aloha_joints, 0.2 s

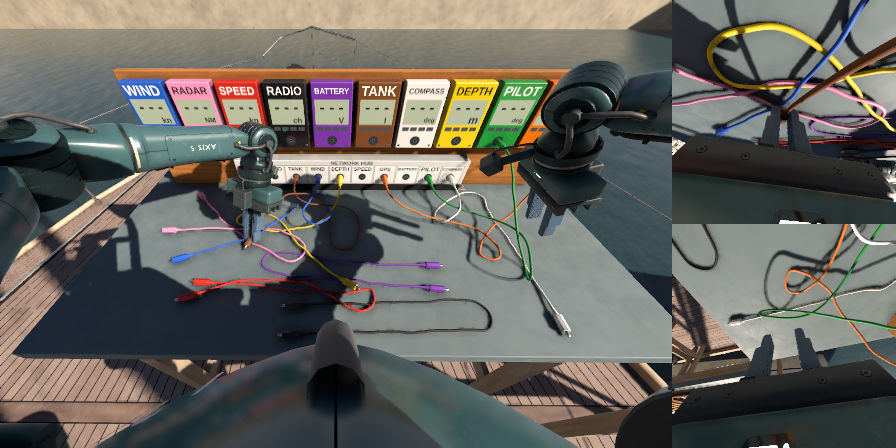R joints 128 59 -127 114 -87 95 -41, 408 -354 142, -1 -34 -94, 100 -2 0, 31. L joints 93 25 -109 71 -74 97 18, 480 191 24, -37 18 -91, -44 -90 0, 12. Torso joints 361. Base. Head 0 46. Camera 110 0 440, 70 0 -72, 0 -100 0
[1.620, 0.436, -1.907, 1.247, -1.290, 1.697, 0.322, 0.11, 2.240, 1.034, -2.217, 1.985, -1.520, 1.657, -0.723, 0.28, 0.361, 0.000, 0.000, 0.000, 0.000, 0.801]

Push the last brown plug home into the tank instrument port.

[1.693, 0.448, -1.869, 1.314, -1.299, 1.717, 0.273, 0.00, 2.240, 1.036, -2.217, 1.985, -1.521, 1.657, -0.724, 0.28, 0.361, 0.000, 0.000, 0.000, -0.001, 0.801]
